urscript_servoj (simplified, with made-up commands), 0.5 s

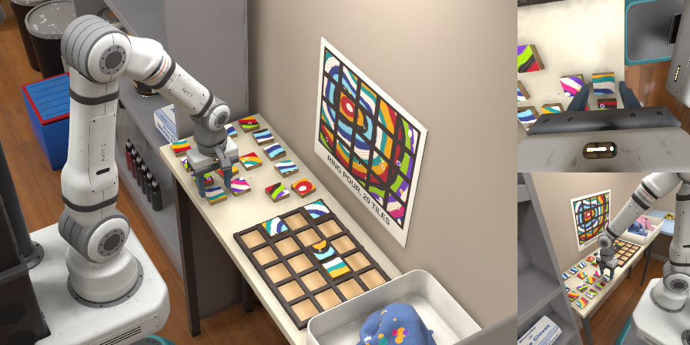R joints -15 6 138 0 36 107, 376 83 836, 0 0 -100, -100 4 0, 56. Torso joints 372. Camera -172 -1079 2057, 37 64 -68, 87 -50 0
servoj([-0.2601, 0.0998, 2.4123, -0.0059, 0.6273, 1.8740])
rq_move(126)
set_torso([0.372])

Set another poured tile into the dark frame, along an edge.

servoj([-0.2604, 0.1415, 2.4275, -0.0112, 0.5721, 1.8833])
